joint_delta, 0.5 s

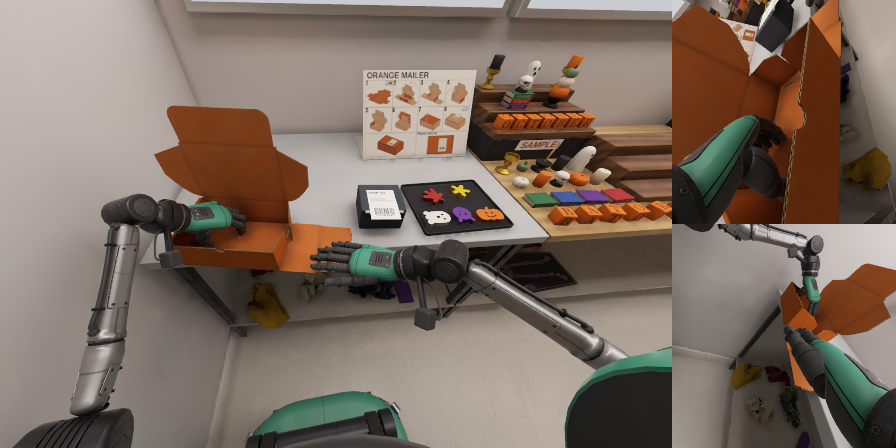R joints 3 52 -21 130 64 -47 -26, 373 -98 811, 14 22 -97, 46 85 26, 29, tips 56 104 74, 27 143 97, 4 153 102, -18 145 97, -40 123 85. L joints 24 15 -1 101 40 -83 -60, 547 204 818, 26 12 -96, -46 89 -1, 61, tips 13 -10 124, 19 -85 125, 4 -86 126, -12 -88 122, -27 -90 109. Torso joints 230. Base. Head -9 40. Camera 141 -15 1280, 66 -12 -74, -15 -99 2

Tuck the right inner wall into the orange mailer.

R230443523528336778497500i500500500r500499500l500500500 L500500494484491504497503t502503500i501500501m500501500r500500500l499500500 B500500500 E500500
